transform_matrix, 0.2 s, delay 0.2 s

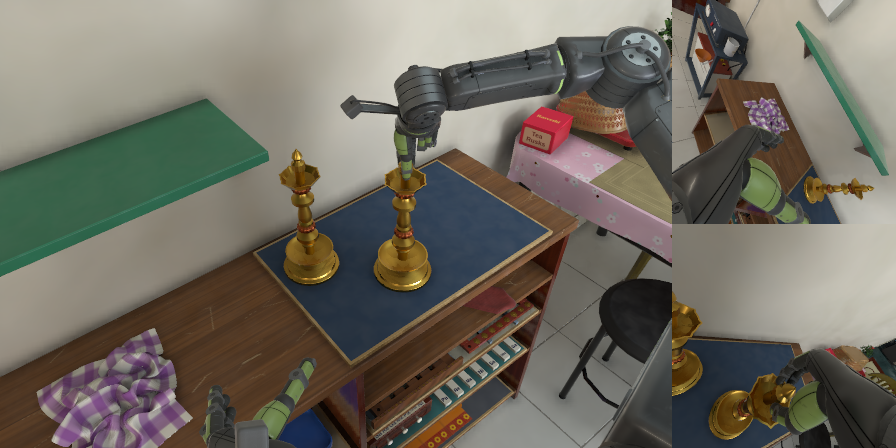R 564 -179 288, -1 0 -100, 61 -79 -1, 25, tips 15 27 124, 24 67 125, 5 67 124, -10 42 56, -22 42 50. L 407 302 332, 61 -76 -24, -64 -65 41, 96, tips 15 12 123, 21 -106 124, 4 -106 125, -13 -107 122, -28 -104 102. Base. Camera 110 454 841, 54 -52 -66, -73 -68 -6
right matrix: 0.793 0.609 -0.010 0.564 0.609 -0.793 -0.001 -0.179 -0.009 -0.005 -1.000 0.288; gripper: 0.025; thumb: 0.015 0.027 0.124; index: 0.024 0.067 0.125; middle: 0.005 0.067 0.124; ring: -0.010 0.042 0.056; little: -0.022 0.042 0.050
left matrix: 0.464 -0.644 0.608 0.407 0.097 -0.646 -0.758 0.302 0.880 0.410 -0.237 0.332; gripper: 0.096; thumb: 0.015 0.012 0.123; index: 0.021 -0.106 0.124; middle: 0.004 -0.106 0.125; ring: -0.013 -0.107 0.122; little: -0.028 -0.104 0.102
base: 0.000 0.000 0.000

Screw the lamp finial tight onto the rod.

right matrix: 0.077 0.997 -0.007 0.564 0.997 -0.077 -0.003 -0.179 -0.003 -0.007 -1.000 0.289; gripper: 0.028; thumb: 0.015 0.025 0.124; middle: 0.006 0.068 0.125; ring: -0.010 0.041 0.064; little: -0.022 0.040 0.054
left matrix: 0.464 -0.644 0.609 0.408 0.097 -0.646 -0.757 0.302 0.881 0.410 -0.237 0.332
